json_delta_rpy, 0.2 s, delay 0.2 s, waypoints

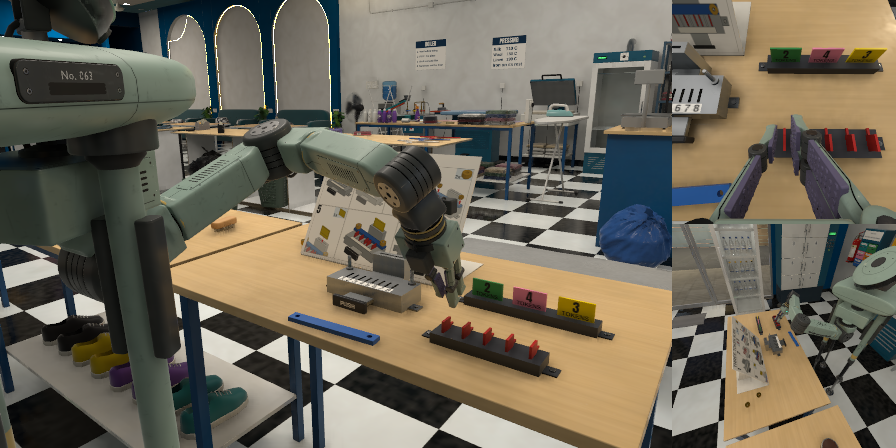R 417 -489 92, 50 -22 -83, -41 -91 0, 16. Base. Camera -380 -508 415, 94 24 -26, 24 -97 -3

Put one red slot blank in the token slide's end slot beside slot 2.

{"arm": {"position": {"x": -4.7, "y": 1.1, "z": -41.5}, "rotation": {"roll": -0.1, "pitch": 0.1, "yaw": -0.4}}, "base": {"forward": 0.5, "left": -0.2, "turn_left": 0.0}}
